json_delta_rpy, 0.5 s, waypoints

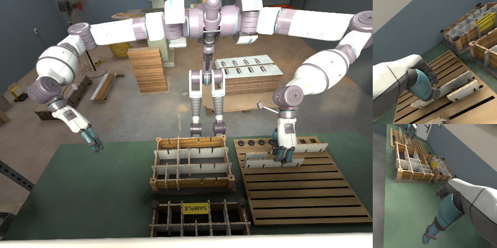R 624 -575 186, 0 0 -100, 66 75 0, 119, tips 21 -14 152, 30 130 154, 6 130 155. L 690 230 105, 5 0 -100, -100 1 -5, 13, tips 21 -41 153, 30 -75 154, 6 -74 154. Base. Camera 1139 -123 772, -70 -4 -71, 1 100 -6

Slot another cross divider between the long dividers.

{"right": {"position": {"x": -0.1, "y": 0.1, "z": 0.0}, "thumb": {"thumb_x": -0.1, "thumb_y": 0.1, "thumb_z": 0.0}, "index": {"index_x": 0.0, "index_y": -0.1, "index_z": 0.0}, "middle": {"middle_x": -0.1, "middle_y": -0.1, "middle_z": 0.0}}, "left": {"position": {"x": 1.3, "y": -0.5, "z": -29.1}, "rotation": {"roll": -0.1, "pitch": 0.5, "yaw": 0.5}, "thumb": {"thumb_x": 0.1, "thumb_y": -1.5, "thumb_z": 0.0}, "index": {"index_x": 0.0, "index_y": -0.1, "index_z": 0.7}, "middle": {"middle_x": 0.0, "middle_y": 1.1, "middle_z": 0.0}}, "base": {"forward": -0.1, "left": -0.1, "turn_left": 0.0}}
